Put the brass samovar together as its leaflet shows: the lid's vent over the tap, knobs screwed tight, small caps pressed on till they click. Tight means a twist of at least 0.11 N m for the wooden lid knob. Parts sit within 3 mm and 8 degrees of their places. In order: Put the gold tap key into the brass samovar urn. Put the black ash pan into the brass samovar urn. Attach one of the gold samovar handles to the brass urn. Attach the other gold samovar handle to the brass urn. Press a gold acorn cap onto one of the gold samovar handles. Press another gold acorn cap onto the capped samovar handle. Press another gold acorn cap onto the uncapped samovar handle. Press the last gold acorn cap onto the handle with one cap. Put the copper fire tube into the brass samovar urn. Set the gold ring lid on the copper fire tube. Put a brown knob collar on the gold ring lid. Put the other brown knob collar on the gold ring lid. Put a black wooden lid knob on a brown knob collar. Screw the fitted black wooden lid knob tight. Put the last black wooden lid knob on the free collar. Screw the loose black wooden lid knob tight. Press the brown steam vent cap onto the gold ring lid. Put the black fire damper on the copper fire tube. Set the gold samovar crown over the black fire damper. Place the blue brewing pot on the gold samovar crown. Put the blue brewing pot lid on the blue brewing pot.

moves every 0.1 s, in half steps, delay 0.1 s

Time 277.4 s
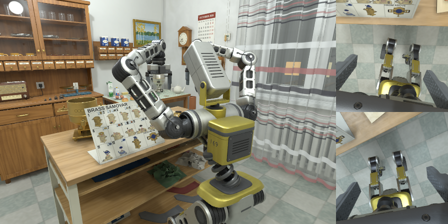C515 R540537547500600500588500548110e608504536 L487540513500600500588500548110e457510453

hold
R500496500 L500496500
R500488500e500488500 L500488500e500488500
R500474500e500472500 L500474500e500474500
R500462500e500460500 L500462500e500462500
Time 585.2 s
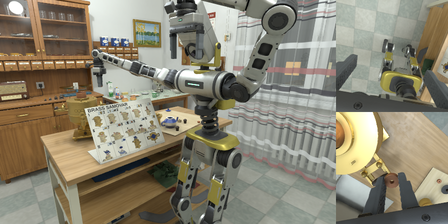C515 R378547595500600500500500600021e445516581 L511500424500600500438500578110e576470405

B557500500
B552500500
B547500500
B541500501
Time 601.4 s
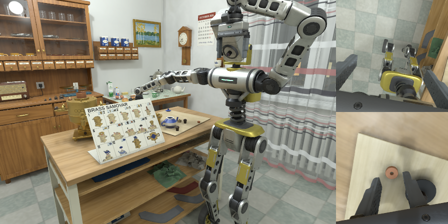C515 R440620648500600500516500599036e503535630 L565500467500600500438500579110e629470448

R500534500
R500522500
hold
R498502499
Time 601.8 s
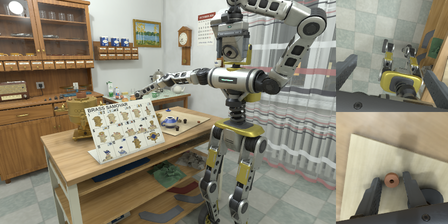C515 R440626648500600500516500599036e501539627 L565500467500600500438500579110e629470448

hold
R500500500500500500464
hold
hold
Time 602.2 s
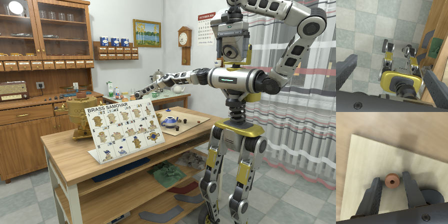C515 R440626648500600500516500599023e500540626 L565500467500600500438500579110e629470448

hold
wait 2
R500484500
R498466499
R491448492
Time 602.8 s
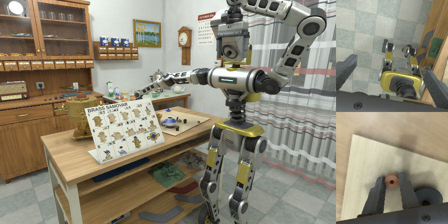C515 R439624648500600500516500599023e501539627 L564500467500600500438500579110e629470448

R480438480
R472424468500494500500
R469416460500488500500
R470410459500484500500
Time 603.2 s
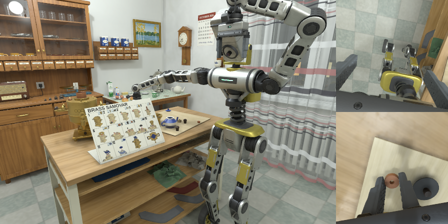C515 R435609643500600500513500599023e502534630 L565500467500600500438500579110e629470448

R475410457500480500500
R483408458500476500500
R490404463500476500500e498476499 Le500500500
R496402468500476500500
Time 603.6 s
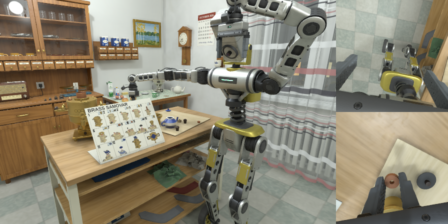C515 R430587634500600500496500600023e502529629 L565500467500600500438500579110e629470448

R502400470500474500500
R508400477500474500500
R512402481500476500500
R514412482501478498500
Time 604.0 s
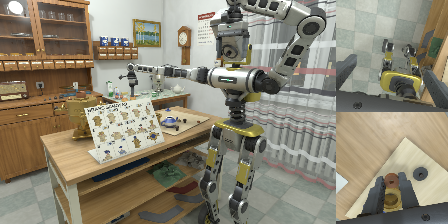C515 R431568629499600500480500598023e502526630 L565500467500600500438500579110e629470448

R512424483501482498500
R504444486500486500500
R500462489500490500500
R500482496
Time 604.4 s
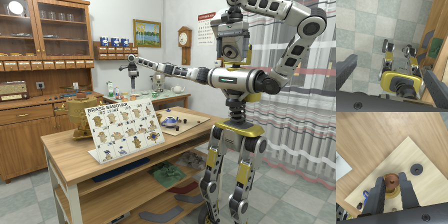C515 R433554626500600500468500595023e501523628 L565500467500600500438500579110e629470448

R499494497
hold
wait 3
R500502500
hold
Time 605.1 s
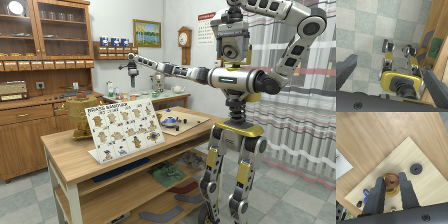C515 R433552626500600500467500594023e501522627 L565500467500600500438500579110e629470448

hold
hold
B503500500
B512500500
B524500500
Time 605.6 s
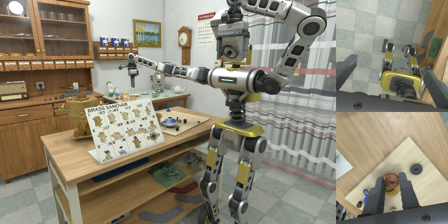C515 R432553625500600500467500594023e500522627 L564499467500600500438500579110e629470447

B537500500
R495502496 B548500501
B557500501
B562500501
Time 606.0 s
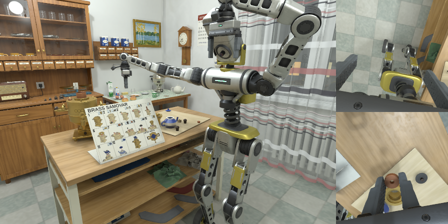C515 R419553615500600500467500594023e489522618 L551499457500600500438500579110e618470439

B565500500
B565500500
B563500500
B558500501
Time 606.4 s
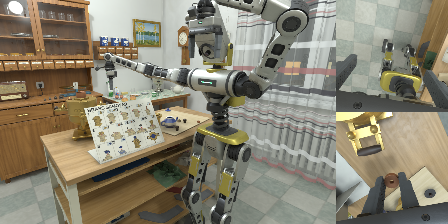C515 R397553597500600500467500594023e468522601 L529500439500600500438500579110e597470422

B551500501
B541500500
B530500500
B517500500
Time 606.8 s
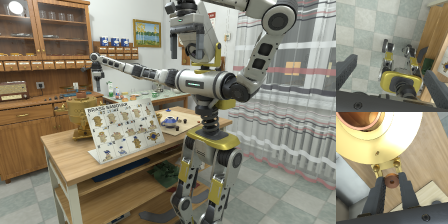C515 R381553584500600500466500594023e450522587 L513500426501600500438500579110e579470408

hold
hold
hold
hold
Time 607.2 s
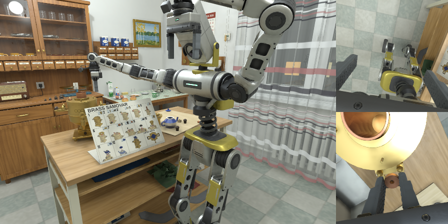C515 R379553583500600500466500594023e447522584 L512499425500600500438500579110e576470405

hold
hold
hold
hold
hold
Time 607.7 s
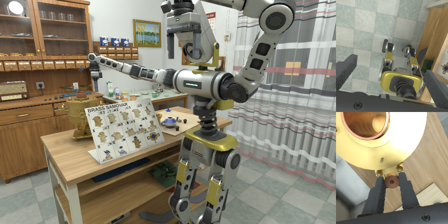C515 R379553583500600500466500594023e447522585 L512500425500600500438500579110e576470405

R492504492
R485508485
R477510477
R475512476
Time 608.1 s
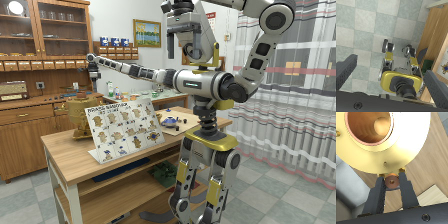C515 R376554580500600500466500594023e445521582 L511500425500600500438500579110e576470405

R482516481
R491518492
R498512499
R500504500
